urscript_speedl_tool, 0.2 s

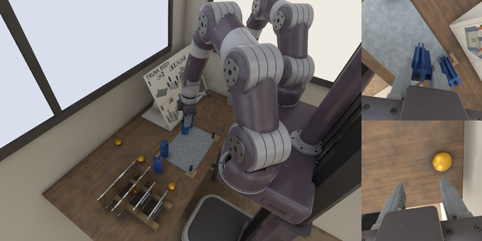R 326 704 896, 0 100 0, 53 0 85, 58. L 56 634 642, -1 100 1, -18 -1 98, 32. Base. Camera 756, 3 70 71, 100 -5 0

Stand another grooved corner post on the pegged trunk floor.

speedl(in_tool([0.000, 0.000, 0.000, 0.00, 0.00, 0.00]), a=5) # right
rq_move(98) # right
speedl(in_tool([-0.116, -0.014, -0.018, 0.03, 0.03, -0.71]), a=5) # left
rq_move(197) # left
set_base([0.000, 0.000, 0.00])
